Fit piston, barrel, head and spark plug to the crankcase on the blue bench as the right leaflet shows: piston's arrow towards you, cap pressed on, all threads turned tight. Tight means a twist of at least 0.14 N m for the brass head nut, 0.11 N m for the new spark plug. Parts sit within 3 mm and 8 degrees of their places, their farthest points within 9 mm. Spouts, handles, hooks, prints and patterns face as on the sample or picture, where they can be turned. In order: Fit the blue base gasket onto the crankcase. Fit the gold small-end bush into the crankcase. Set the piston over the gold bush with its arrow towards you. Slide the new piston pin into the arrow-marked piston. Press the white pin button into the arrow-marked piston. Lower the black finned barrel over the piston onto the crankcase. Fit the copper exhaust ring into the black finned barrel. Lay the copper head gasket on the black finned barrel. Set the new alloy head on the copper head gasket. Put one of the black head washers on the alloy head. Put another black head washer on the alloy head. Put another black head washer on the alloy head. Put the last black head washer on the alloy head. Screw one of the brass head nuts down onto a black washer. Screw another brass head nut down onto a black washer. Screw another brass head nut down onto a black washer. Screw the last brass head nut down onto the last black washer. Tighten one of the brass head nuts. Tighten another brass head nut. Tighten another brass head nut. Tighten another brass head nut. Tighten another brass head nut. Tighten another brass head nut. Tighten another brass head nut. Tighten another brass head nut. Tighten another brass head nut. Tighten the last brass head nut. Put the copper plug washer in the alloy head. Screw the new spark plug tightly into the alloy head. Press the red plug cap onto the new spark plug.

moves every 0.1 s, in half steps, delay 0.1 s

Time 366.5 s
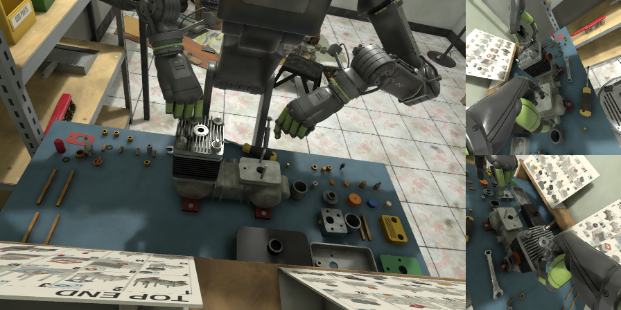C547 R491613375500600500555500417005t517533607i518560608m507545564r490542557l478541552e411565432 L555620380500600501595499531039t515490624i515416625m507457574r490460566l479461560e640598420

hold
Rt500502499i500497499
Rt500501500i500499500
Rt500499500i500501500
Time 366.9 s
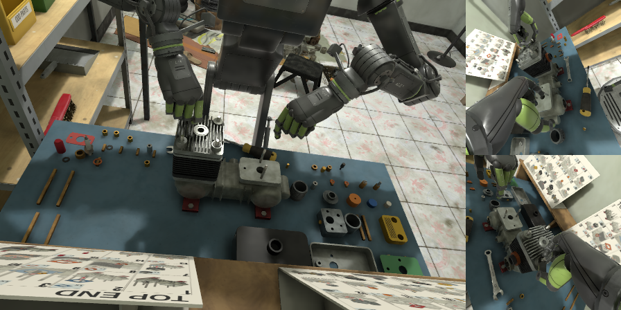C547 R491613375500600500555500417004t517533607i518560608m507545564r490542557l478541552e411565432 L555620380500600501595499531039t515490624i515416625m507457574r490460566l479461560e640598420

Rt501496501i500503500
Rt500494500i499506500
Ri499506500m500499504r500500503l500500502
Rt500498499m500500506r500499504l500499503
